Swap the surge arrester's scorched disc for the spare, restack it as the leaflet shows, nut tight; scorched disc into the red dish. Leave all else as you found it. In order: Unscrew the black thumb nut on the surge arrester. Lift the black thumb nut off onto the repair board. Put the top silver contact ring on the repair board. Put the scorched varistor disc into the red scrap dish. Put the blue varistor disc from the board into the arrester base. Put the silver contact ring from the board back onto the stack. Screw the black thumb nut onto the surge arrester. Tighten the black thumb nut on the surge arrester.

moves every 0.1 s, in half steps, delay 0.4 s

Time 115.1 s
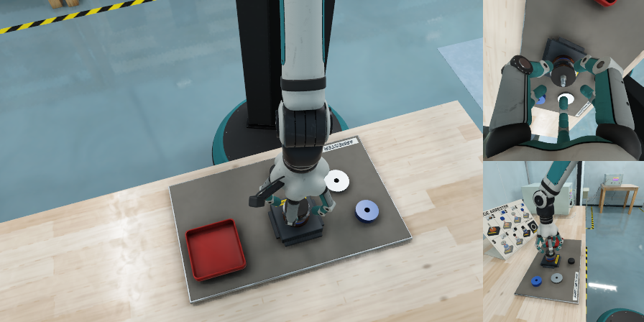C558 R517682343500600501528499596065t500460647i538487647m524532647r476533646l462487646e517545413

hold
R500500502500502500500t500504500i497501500m498497500r502497500l503501500
Rt500505500i495502500m497496500r503496500l504502500
R498498502500502500500t500505500l504502500
Rt500505500i495502500m497496500r503496500l504502500
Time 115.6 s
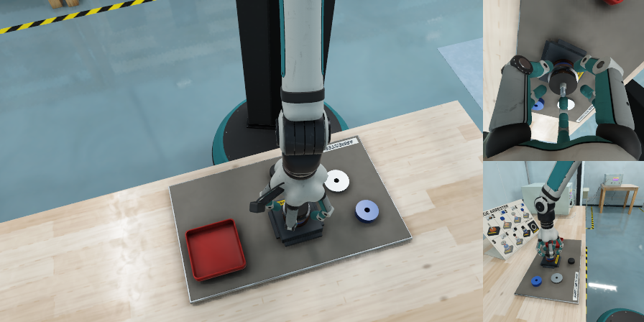C558 R517686343500600500528500596065t500460647i538487647m524532647r476533646l462487646e517548411

Rt500505500i495502500m497496500r503496500l504501500
Rt500505500i495502500m497496500r503496500l504501500
Rt500505500i495502500m497496500r503496500l505501500
Rt500500499i495502500m497496500r503496500l504501500
Rt500499500i495501500m497496500r503496500l504502500
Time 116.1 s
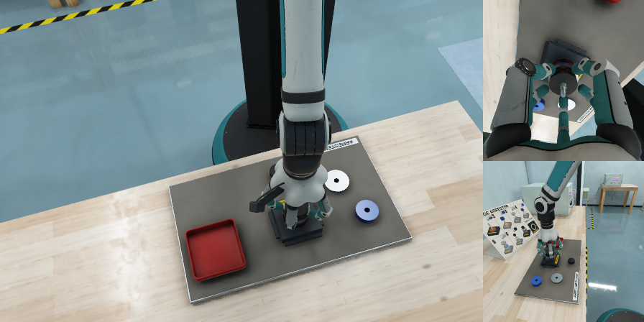C558 R517686343500600500530500595053t500466647i533489647m521528647r480528646l466489646e517548411

Ri500500499m500500499r500499500l504502500
Rt500503499i495502498m497496498r502497498l503501499
Rt500510496i487505494m492489494r508489494l512504495
Rt500516493i478507490m487482490r513483490l519506490
Rt500516492i476508487m485481488r514481488l522507488
R500494502t500516493i477507488
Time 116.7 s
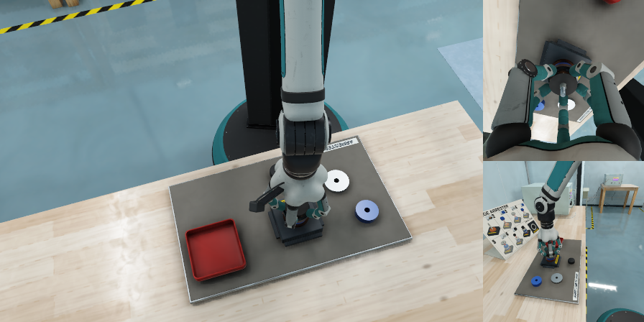C558 R517686343500600500530500595045t500468647i529491647m518524647r482524647l472491647e517548411

R500488502r514482489
R498478502
R498466502
R498452502
R496444502
R483448496498504500500
R465460490500508500500
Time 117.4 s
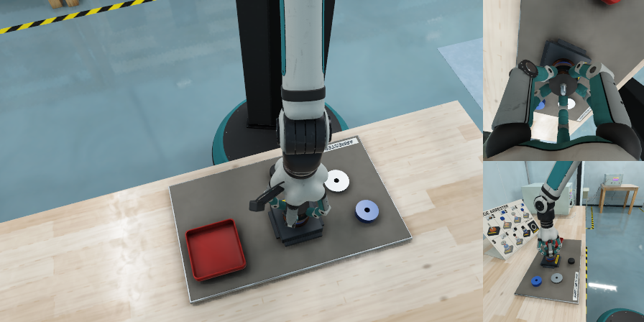C558 R517685343500600500530500595041t500471646i527491646m517523646r483523646l473491646e517547412

R439478478500510500500
R420492470500514500500
R408502468500516500500
R406504468500516500500
R406510468500516500500
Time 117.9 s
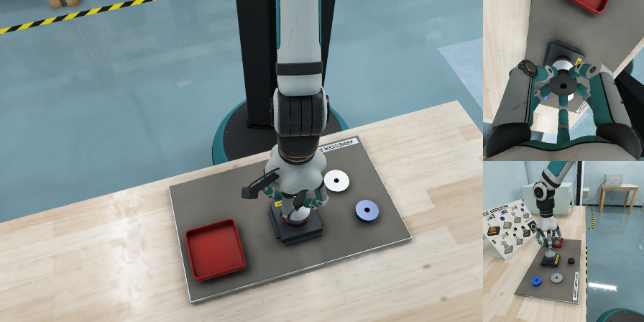C558 R514673342500600500533500595041t500471646i527491646m517523646r483523646l473491646e516541417

R408518468500516500500
R414532471498514500500
R425542474498510502500
R446554484500508502500
R469560489
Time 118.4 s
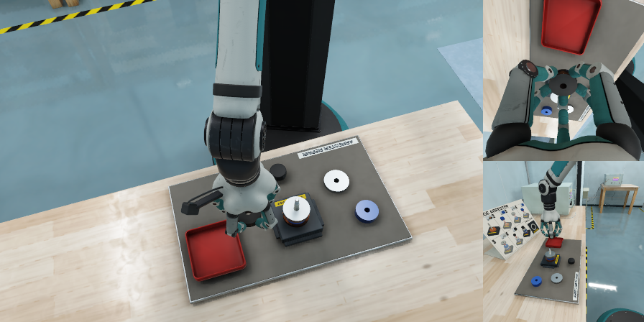C558 R491673333500600500545500589041t500471646i527491646m517523646r483523646l473491646e505548412

R485550496498502500500
R496534500
R500514504
R502502502
hold
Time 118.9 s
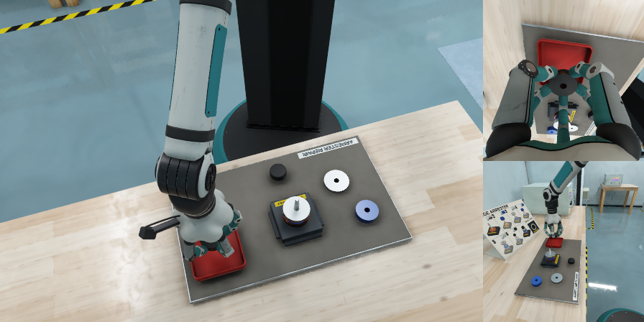C558 R474686326500600501553499585041t500471646i527491646m517523646r483523646l473491646e496563405

R500498502t500515493i477508487m485482488l521506489
R498500502
R500510502
R502520502
R502528502
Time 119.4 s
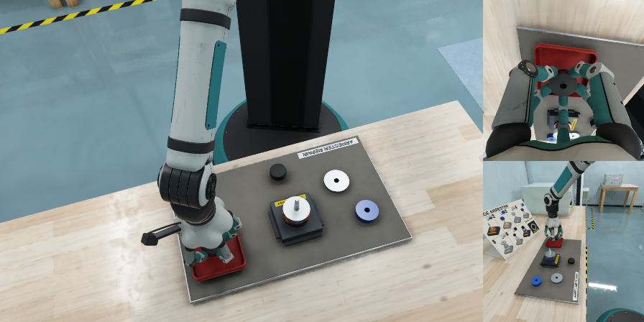C558 R473691326500600500554500584041t500471646i527491646m517523646r483523646l473491646e495566404

R502530502
R502524502
R502514504
R500504502
hold
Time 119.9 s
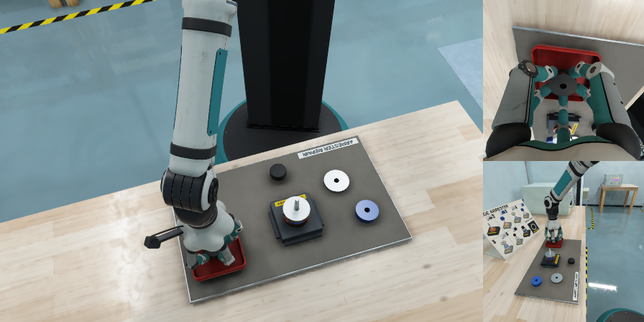C558 R474696326500600500554500584041t500471646i527491646m517523646r483523646l473491646e495569403

hold
R498500502500498500500t500507497i488504495m492491495r508491495l511503495
Rt500501500i499500500m500499500r500499500l501500500
R500498502t500499500i501500500m501500500r500501500l499500500
Rm501500500
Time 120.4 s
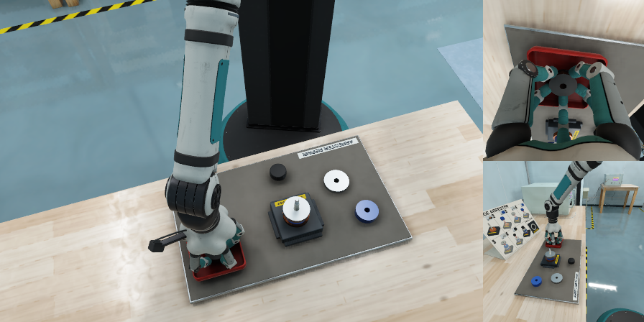C558 R474700326500600500554500584041t500471646i527491646m517523646r483522646l473491646e495572402

Rt500499500m500500499r500501500
R498496502i500500499m500501500l499500500
R498480504t500495500i505498500m503504500r497504500l495498500
R500458504t500490500i511496500m506509500r494509500l490497500
R506430503500498500500r494509500l490497500
R519414506500496500500t500495500i507498500r496506500l494498500
R539412512500494500500
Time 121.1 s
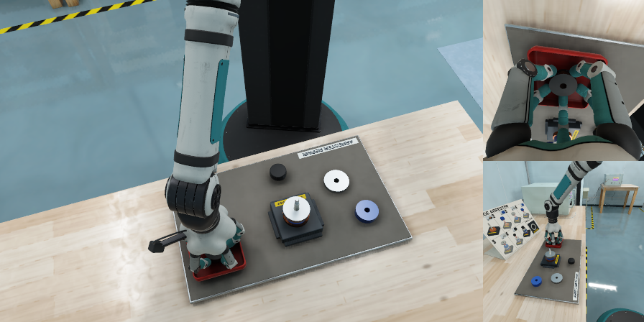C558 R474699326500600500553500585046t500468646i529491646m518525646r482524646l470491646e495572402

R560422516500490500500
R583442519500486500500
R597458524500484500500
R603474525502482500500
R605486527502480500500
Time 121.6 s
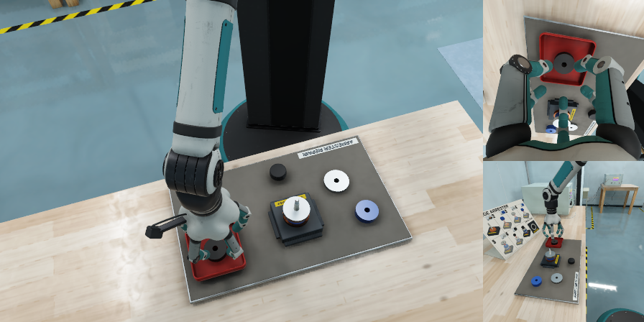C558 R478682327500600500551500586066t500459646i539487646m524533646r476533646l461487647e498558407

R607494527502480498500
R607496527500480498500
R607498527500478498500
R607500527500478500500
R605502527500478500500
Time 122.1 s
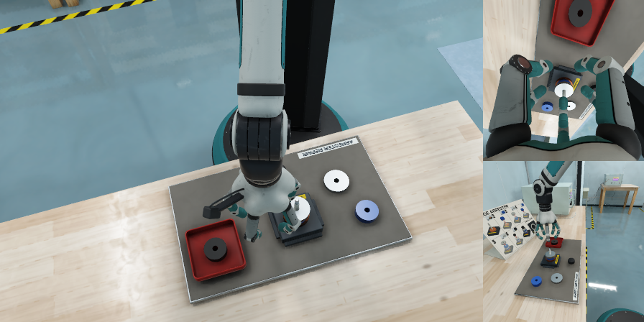C558 R504672333499600500537500593066t500459646i539487646m524533646r476533646l461487647e511546413

R605508527500480498500
R599524526500480498500
R589542523500482498500
R566562517500486498500
R544572513500490500500
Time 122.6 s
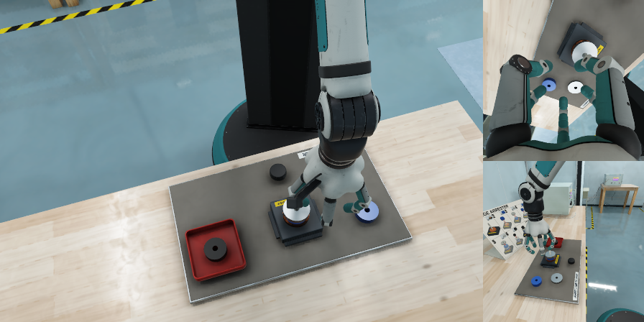C558 R534672339499600500517501599066t500459646i539487646m524533646r476533646l461487647e525542416

R521562508
R506542503
R498520502500500498500
R496504502
hold
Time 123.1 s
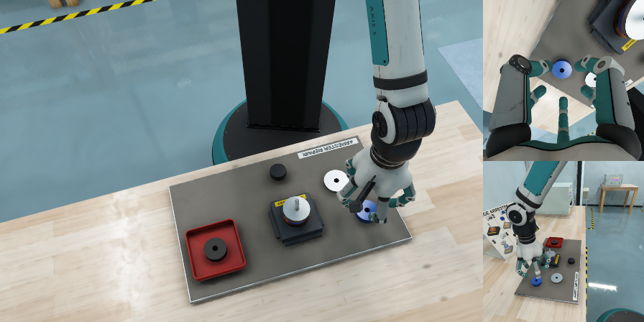C558 R555686344499600500503500600066t500459646i539487646m524533646r476533646l461487647e536549413

hold
R498508504t500501500i499500500m499499500r501499500l502500500
R496522504t500505500i496501500m498497500r503496500l505501500
R496532504
R498534502t500505500i496501500m498497500r503496500l504502500
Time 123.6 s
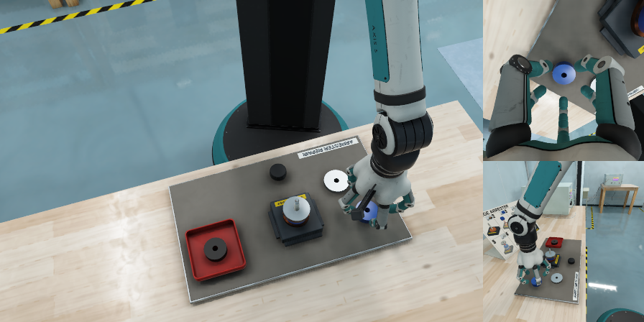C558 R556691344500600500502500600066t500459646i539487646m524533646r476533646l461487647e537553411

R498528502t500505500i496501500m498497500r503496500l504502500
R498518502t500504500i496501500m498497500r503496500l504502500
R498508504t500504500i496502500m498497500r503496500l505501500
Rt500504500i496502500m498497500r503496500l505501500
Rt500504500i496502500m498497500r503496500l505501500
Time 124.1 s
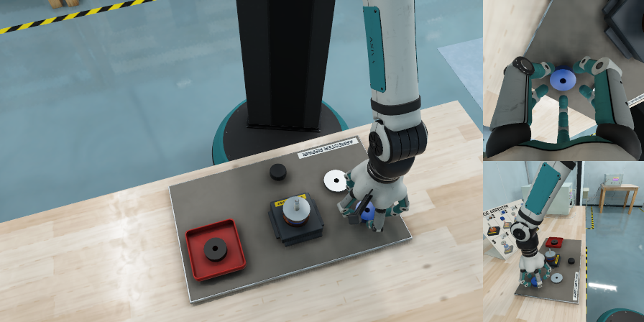C558 R555698345500600500502500600058t500464646i536488646m522531646r478530646l465488646e538557408

Rt500499500i496501500m498497500r503496500l501500500
Ri495501500m498497500r503496500
R498498502i500499500m498497501r500500499l499500500
Rm498497501
Rm497496500r500501499
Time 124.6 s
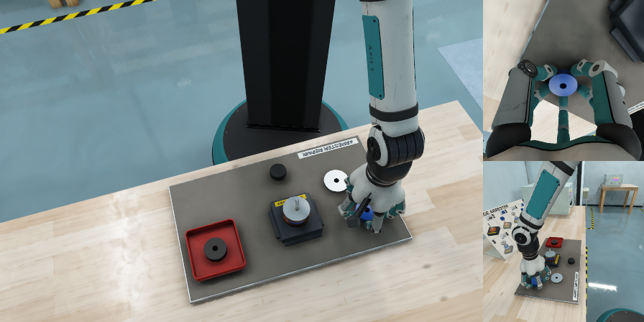C558 R555701345500600500502500600047t500469647i531490647m519527646r482524647l471490647e538559407

R498494500m498497500
R500490500t500506498i490503496m494492496r505493497l510503496
R500478502t500512495i482506492m490486491r510486493l518506492
R498462502t500517493i477508489m486481487r514481489l524508488
R494438503
R488418501500502500500r512483490
